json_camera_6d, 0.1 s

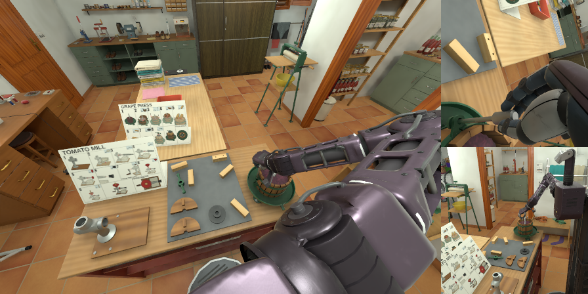R 175 86 643, 27 48 84, -62 -58 53, 7, tips 13 30 105, 20 50 106, 6 49 106, -8 36 47, -19 35 42. Base. Camera 1613, 0 -68 -74
{"arm": {"position": [0.175, 0.086, 0.643], "rotation": [-0.734, 0.663, -0.145, -0.625, -0.577, 0.527], "gripper": 0.007, "thumb": [0.013, 0.030, 0.105], "index": [0.020, 0.050, 0.106], "middle": [0.006, 0.049, 0.106], "ring": [-0.008, 0.036, 0.047], "little": [-0.019, 0.035, 0.042]}, "base": [0.000, 0.000, 0.000]}

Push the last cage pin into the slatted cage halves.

{"arm": {"position": [0.176, 0.089, 0.648], "rotation": [-0.734, 0.663, -0.145, -0.625, -0.576, 0.527], "gripper": 0.000, "thumb": [0.013, 0.041, 0.101], "index": [0.019, 0.045, 0.104], "middle": [0.005, 0.044, 0.103], "ring": [-0.008, 0.035, 0.047], "little": [-0.018, 0.035, 0.042]}, "base": [0.000, 0.000, 0.000]}
